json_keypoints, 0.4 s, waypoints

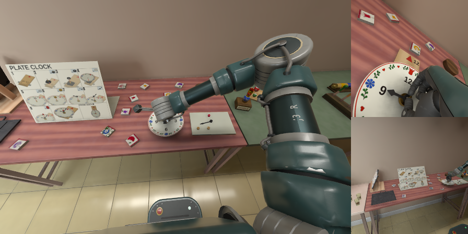R 502 11 53, 0 0 -100, 99 -14 0, 0, tips 18 36 105, 19 56 107, 6 43 74, -10 41 66, -21 39 60. Base. Head -5 52. Camera 129 -8 542, 62 -5 -79, -8 -100 0
{"arm": {"points": [502.3, 10.7, 173.4, 492.2, 12.7, 53.4, 512.0, 9.9, 53.4], "thumb": [17.6, 35.5, 105.5], "index": [18.7, 56.2, 107.1], "middle": [5.9, 43.2, 73.9], "ring": [-10.0, 40.6, 66.0], "little": [-21.4, 38.8, 59.7]}, "base": [0.0, 0.0, 0.000], "head": [-0.082, 0.902]}

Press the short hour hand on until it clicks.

{"arm": {"points": [502.4, 9.8, 168.7, 492.1, 11.8, 48.7, 511.9, 9.0, 48.6], "thumb": [17.7, 36.5, 105.8], "index": [18.9, 57.2, 107.6], "middle": [5.9, 43.2, 74.6], "ring": [-10.0, 39.6, 66.0], "little": [-20.4, 38.8, 59.7]}}
